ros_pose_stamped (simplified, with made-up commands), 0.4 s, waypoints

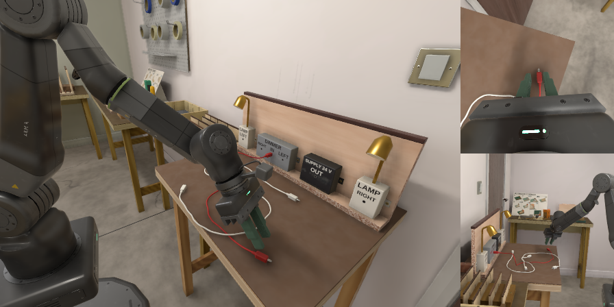R 524 -330 59, 29 -46 -84, -85 -52 -1, 25. Base. Camera 296 -590 425, 44 78 -44, 88 -48 3
pose: {position: {x: 0.5244, y: -0.3303, z: 0.0593}, orientation: {x: 0.835, y: -0.471, z: 0.249, w: 0.136}}
gripper: {position: 0.0249}
base: {forward: 0.0000, left: 0.0000, turn_left: 0.000}

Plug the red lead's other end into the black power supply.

pose: {position: {x: 0.5224, y: -0.3339, z: 0.0162}, orientation: {x: 0.832, y: -0.476, z: 0.249, w: 0.141}}
